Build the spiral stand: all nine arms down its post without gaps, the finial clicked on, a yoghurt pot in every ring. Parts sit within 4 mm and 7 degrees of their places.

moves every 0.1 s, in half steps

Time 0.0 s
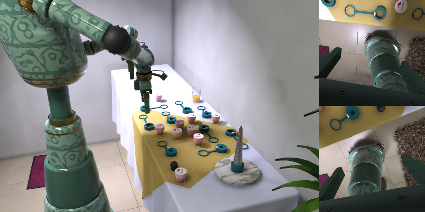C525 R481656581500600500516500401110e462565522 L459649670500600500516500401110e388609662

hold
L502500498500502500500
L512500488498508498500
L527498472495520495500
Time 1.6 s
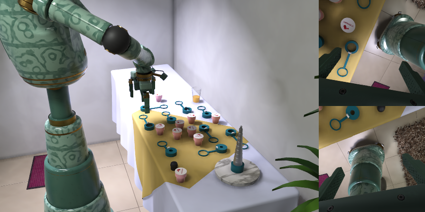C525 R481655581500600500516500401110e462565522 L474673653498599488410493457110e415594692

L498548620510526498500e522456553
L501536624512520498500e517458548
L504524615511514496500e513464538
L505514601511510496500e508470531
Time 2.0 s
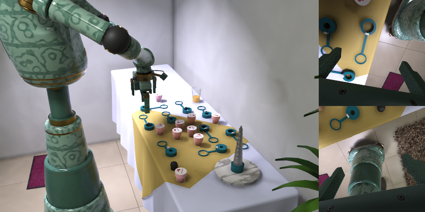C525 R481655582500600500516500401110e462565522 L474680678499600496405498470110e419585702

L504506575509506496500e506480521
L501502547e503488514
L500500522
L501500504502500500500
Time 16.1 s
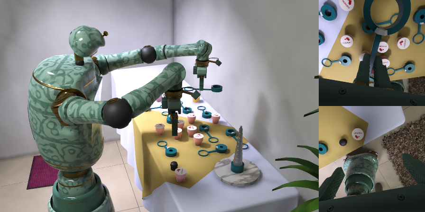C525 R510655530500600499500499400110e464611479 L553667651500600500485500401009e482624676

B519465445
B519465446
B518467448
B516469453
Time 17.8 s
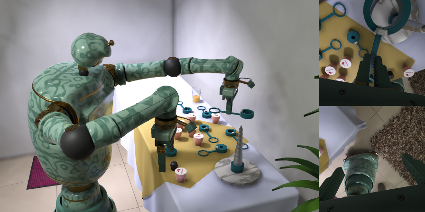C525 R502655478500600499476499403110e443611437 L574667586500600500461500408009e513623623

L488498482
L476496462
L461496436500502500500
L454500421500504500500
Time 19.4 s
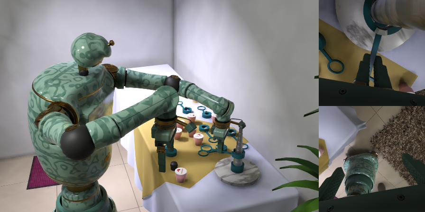C525 R502655478500600499476499403110e443611437 L563707568500600500459500409009e512645619

hold
L498498502
hold
L498504500
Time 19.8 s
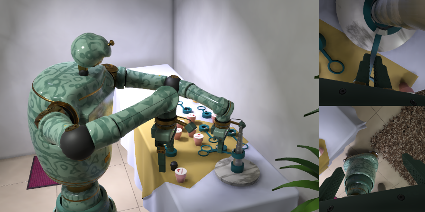C525 R502655478500600499476499403110e443611437 L563707568500600500459500409009e512645619

L500510500
L500520500
L500526498
L500528498
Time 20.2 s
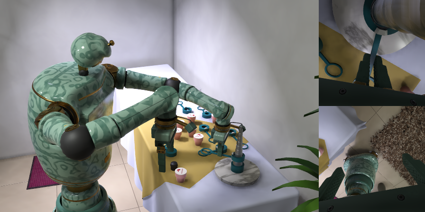C525 R502655478500600499476499403110e443611437 L564712568500600500460500409009e512647618

L500528500
L498524500
L498520502
L500514502
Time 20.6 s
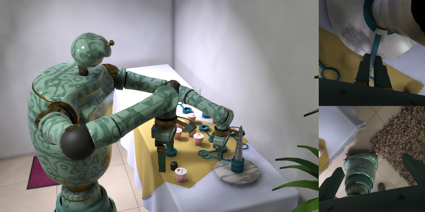C525 R502655478500600499476499403110e443611437 L564717568500600500459500409009e511650617

L500508500
L498502500
hold
hold
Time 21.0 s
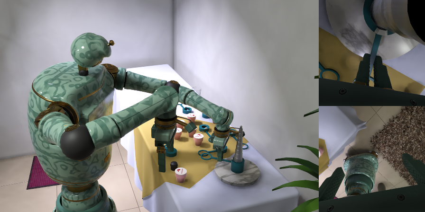C525 R502655478500600499476499403110e443611437 L564717568500600500460500409009e511651617

L498502500500500500521
hold
hold
hold
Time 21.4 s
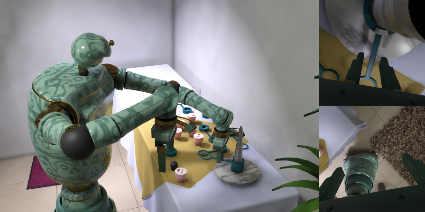C525 R502655478500600499476499403110e443611437 L564718568500600500460500409030e511651617

L498496500
L496490503
L495484505500502502500
L488474514500504502500
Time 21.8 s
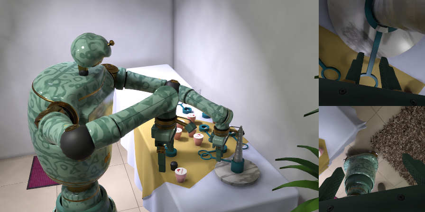C525 R502655478500600499476499403110e443611437 L563716569500600500459500409030e511650618

L482468526500508500500
L481470552500516500500e501480567
L486476576500526502500
L493486601500538502500
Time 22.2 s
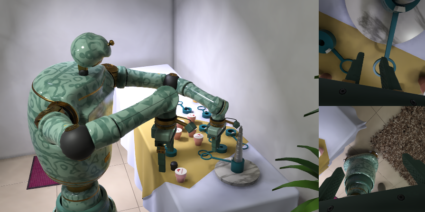C525 R502655478500600499476499403110e443611437 L560710581500600500446500416030e511647631

L500496620500546500520
L505502631500552500500
L507504633500554502500
L507504633500554502500
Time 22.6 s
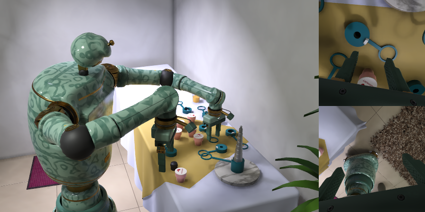C525 R502655478500600499476499403110e443611437 L561710609499600500418500442050e505648651

L507502633500554500500
L507502633500554500500
L506504629500552500500
L506504615500546500500
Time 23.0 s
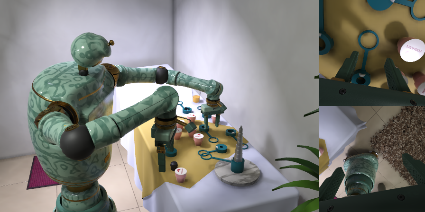C525 R502655478500600499476499403110e443611437 L563711636499600500403499477050e498648664

L504502595500538500500
L503500567502528500500
L502500542502518498500
L501500518
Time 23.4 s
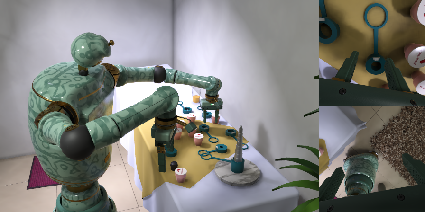C525 R502655478500600499476499403110e443611437 L564712649500600500400500495050e494649668

L499500506500502500500
hold
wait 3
L500498498
hold
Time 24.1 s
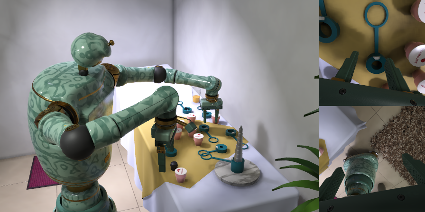C525 R502655478500600499476499403110e443611437 L564712649499600500400499495050e494649668

hold
L498498500
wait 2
B499502502
B498509507
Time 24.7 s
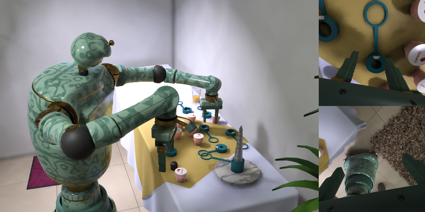C525 R502656479500600500476500403110e443611438 L563712650499600500400499495050e494649669

B496520515
B493530522
B491538529
B490543534
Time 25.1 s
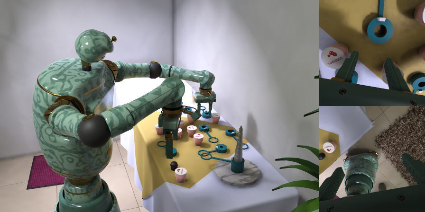C525 R508655501500600500483500401110e451611452 L557712676499600500401499488050e488649686

B489547537
B488549537
B488549537
B489546535
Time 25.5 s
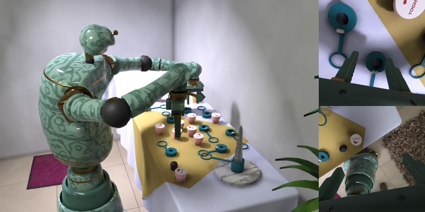C525 R514655535500600499494499400110e463611480 L544712714499600500403499477050e474649716

B490540531
B492532525
B494523518
B497514511
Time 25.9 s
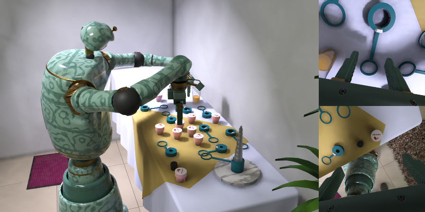C525 R516655555500600499501499400110e470611500 L533712736500600500405499470050e462649736

hold
hold
hold
hold
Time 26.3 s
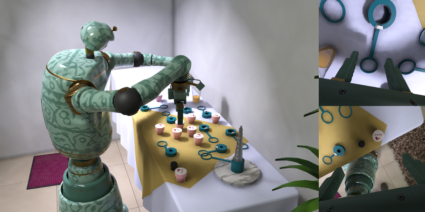C525 R516655555500600499501499400110e470611501 L533712737499600500405499470050e461649738

hold
hold
hold
L496512499500500500480
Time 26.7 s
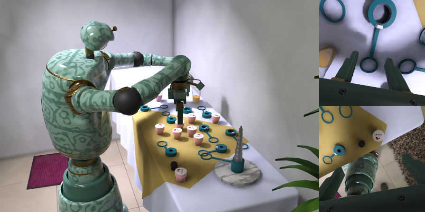C525 R516655556500600499501499400110e470611501 L533712737500600500405500470050e461649738

L494530499500498500500
L494554501
L494566501
L496566499
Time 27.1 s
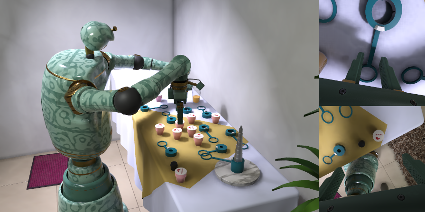C525 R516655556500600499501499400110e470611501 L532724737499600500405499469030e461653736

L498552498
L498532500502500498500
L498516500
hold
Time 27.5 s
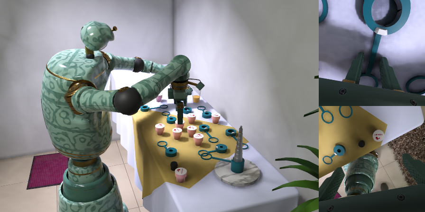C525 R516655556500600499501499400110e470611501 L532730737500600500405500469030e461656735

hold
L500502500500500500470
hold
hold
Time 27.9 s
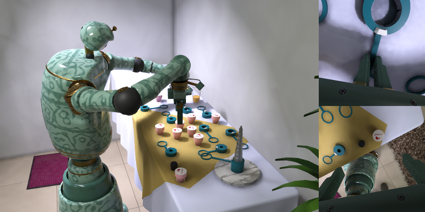C525 R516655556500600499501499400110e470611501 L531730737500600500405500469009e461656735

hold
hold
hold
L499486496500496500500
L502468489500490500500
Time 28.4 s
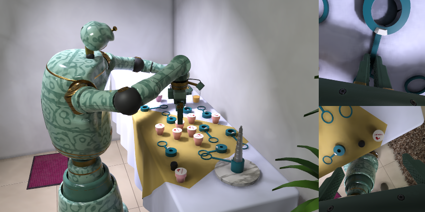C525 R516655556500600499501499400110e470611501 L532728737500600500406500467009e461656735

L505442473500476500500
L506424454500460500500
L510416433500440500500
L511416419498426500500
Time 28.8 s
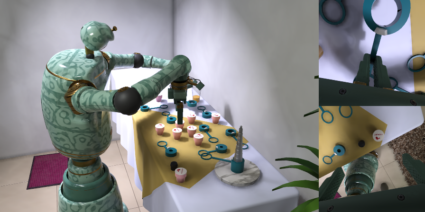C525 R516655556500600499501499400110e470611501 L533713726501600501422501437009e461650737

L513416410498420502500
L513416408498418502500e533454483
L513416408498418500500
L513416410498418500500
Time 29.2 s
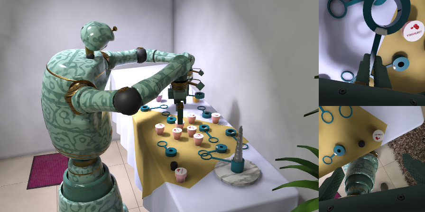C525 R516655556500600499501499400110e470611501 L536695707501600500472500404009e467641734

L511418410498420502500
L513418410500420502500
L513416410500418500500
L511418410500418500500
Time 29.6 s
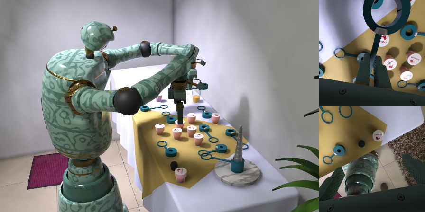C525 R516655556500600499501499400110e470611501 L539678687500600500530500405009e476630726

L511422417500424500500
L510430425500432500500
L508448444500448500500
L505466464498466498500
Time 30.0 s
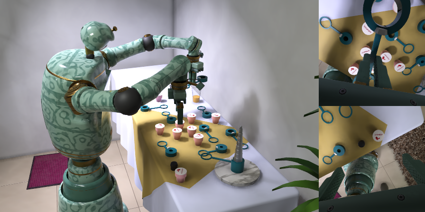C525 R516655556500600499501499400110e470611501 L541665673500600501568501427009e482618715

L503484483498484498500
hold
L498498500
hold
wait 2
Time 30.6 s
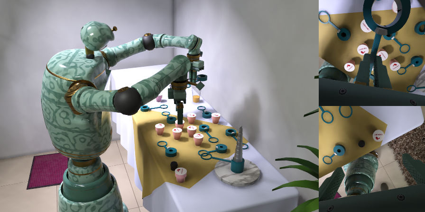C525 R516655556500600499501499400110e470611501 L541664672500600500571500430009e482616714

B501499499
B503495494
B506490487
B509485479
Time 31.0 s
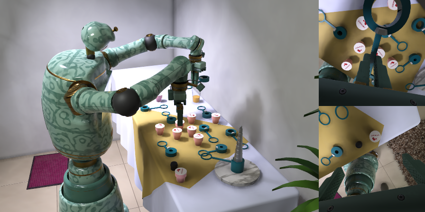C525 R516655550500600499498499400110e470611498 L544664666500600499569499428009e485616711

B512480473
B514476467
B516472462
B518469458
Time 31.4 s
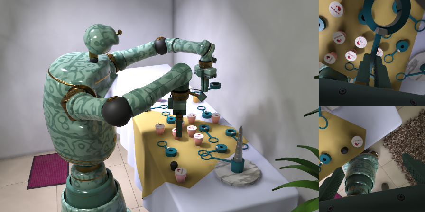C525 R515655527500600499488499401110e464611482 L555664639500600500562500421009e500616692

B520466455
B521464451
B521463450
B521463450
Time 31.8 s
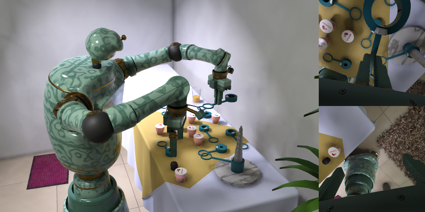C525 R510656495500600499474499403110e453611458 L565664600500600500550500413009e518616661

B521463450
B520464452
B519467455
B518470459
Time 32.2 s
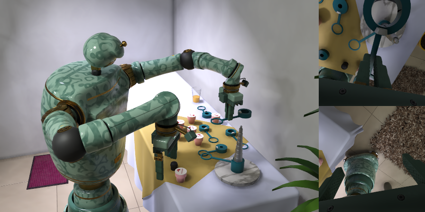C525 R500656465500600500461500408110e438611436 L570664562500600500537500407009e531616628

B516473463
B514476468
B511481474
B508486481
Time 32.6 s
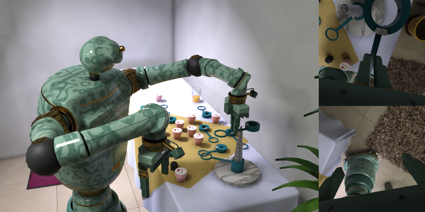C525 R492656447500600500453500412110e427611423 L570664537500600500528500404009e538616604

B505492489
B502497495
hold
hold
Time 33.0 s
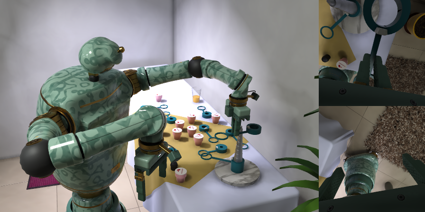C525 R491655445500600499452499413110e424611420 L570664534500600500527500404009e539616599

hold
hold
L493500516
L487502537
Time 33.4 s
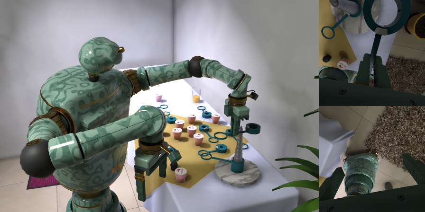C525 R491656445500600499452499413110e424611420 L569664536500600500527500404009e539616601

L478506565
L471510583
L472516579
L479526561502498502500
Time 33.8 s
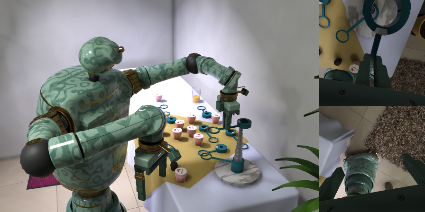C525 R491655445500600499452499413110e424611420 L564667551501600499527499404009e537618617

L486548535
L495570515
L499588504
L500598500
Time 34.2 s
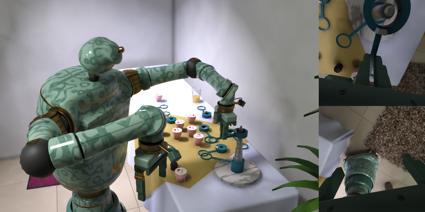C525 R491655445500600499452499413110e424611420 L563683554500600501528501404009e537625622

L498596500
L498588500
L498566500
L500542500
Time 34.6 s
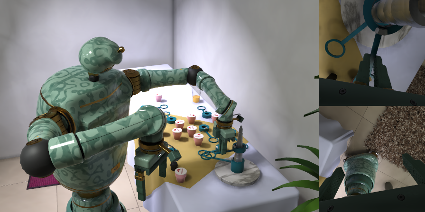C525 R491655445500600499452499413110e424611420 L563700554500600500528500404009e537634621

L500518500
hold
hold
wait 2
L498504502
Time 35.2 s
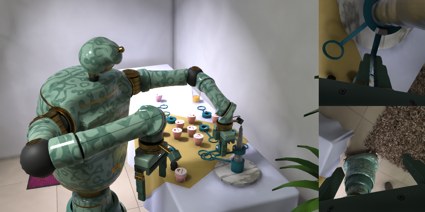C525 R491655445500600499452499413110e424611420 L563701554500600500528500404009e537635621

L498510502
L498522502
L498530500
L498532500
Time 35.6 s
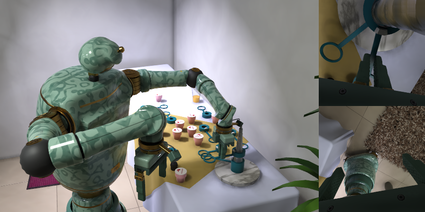C525 R491655445500600499452499413110e424611420 L563706555500600500528500404009e537637621

L498528500498500500500
L500524500
L500520500
L498516500
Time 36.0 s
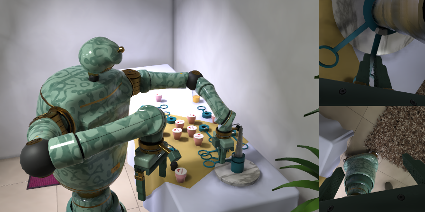C525 R491655445500600499452499413110e424611420 L563711554499600500528500404009e537640621

L498508500
L498504500
hold
hold
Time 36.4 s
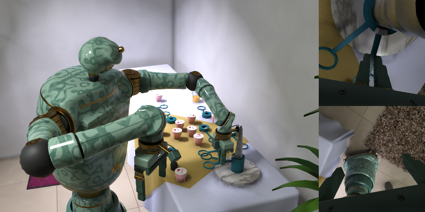C525 R491655445500600499452499413110e424611420 L563713554500600500528500404009e537641620

L500502500500500500521
hold
hold
L498498502
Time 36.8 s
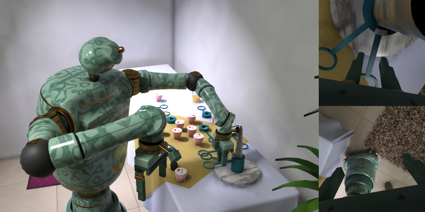C525 R491655445500600499452499413110e424611420 L563713554500600500528500404030e537641620

L496492501
L494484499
L488468500500498500500
L482450503500494500500
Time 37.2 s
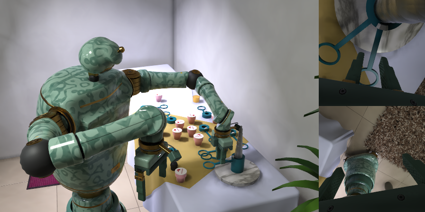C525 R491655445500600499452499413110e424611420 L561708554500600500529500404030e537639621

L489432516500486500500
L506418540500474502500
L524414561500462502500
L537420578500454502500
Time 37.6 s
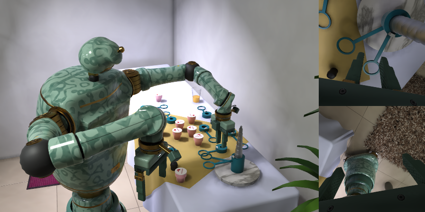C525 R491655445500600499452499413110e424611420 L563692564500600500549500413030e535631629

L548444593500446500500
L554482602500440500500
L554518604500438500520
L554546604502438502500
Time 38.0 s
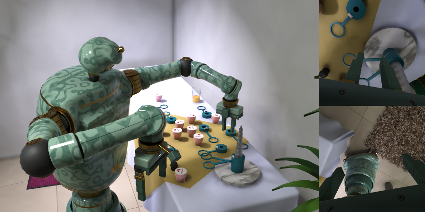C525 R491655445500600499452499413110e424611420 L575690585500600499581500442047e529629640

L554560604502438500500
L554566604502438500500
L554566604502440498500
L554566602502440498500
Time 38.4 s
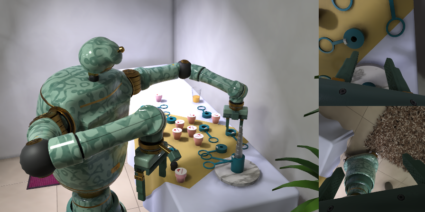C525 R491655445500600499452499413110e424611420 L587704607499600500599501483050e526634644

L554564600500440498500
L553562596500442498500
L544552579502454498500
L531536555502468498500
